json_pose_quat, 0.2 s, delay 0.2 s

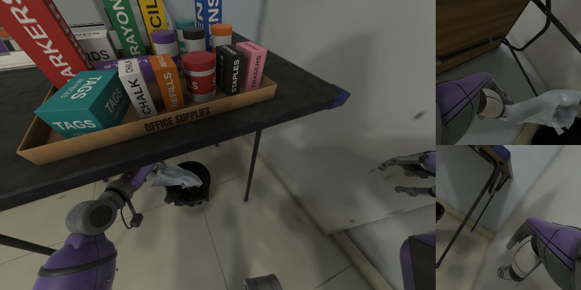R 363 -470 574, 30 5 -95, 94 16 30, 24, tips 15 20 125, 15 74 126, 6 44 74, -10 40 66. L 576 133 458, 50 -25 -83, -74 38 -56, 0, tips 11 -43 125, 25 -47 125, 6 -53 127, -10 -43 56. Base. Head -11 50. Camera 278 -14 899, 63 -12 -77, -18 -98 0
{"right": {"position": [0.363, -0.470, 0.574], "rotation": [0.102, 0.637, 0.755, 0.116], "gripper": 0.024, "thumb": [0.015, 0.020, 0.125], "index": [0.015, 0.074, 0.126], "middle": [0.006, 0.044, 0.074], "ring": [-0.010, 0.040, 0.066]}, "left": {"position": [0.576, 0.133, 0.458], "rotation": [0.152, -0.498, 0.817, -0.248], "gripper": 0.000, "thumb": [0.011, -0.043, 0.125], "index": [0.025, -0.047, 0.125], "middle": [0.006, -0.053, 0.127], "ring": [-0.010, -0.043, 0.056]}, "base": [0.000, 0.000, 0.000], "head": [-0.184, 0.872]}

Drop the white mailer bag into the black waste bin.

{"right": {"thumb": [0.015, 0.019, 0.124]}, "left": {"position": [0.648, 0.114, 0.459], "rotation": [0.154, -0.498, 0.816, -0.248], "thumb": [0.018, -0.076, 0.111], "index": [0.019, -0.034, 0.119], "middle": [0.004, -0.035, 0.117], "ring": [-0.010, -0.042, 0.056]}}
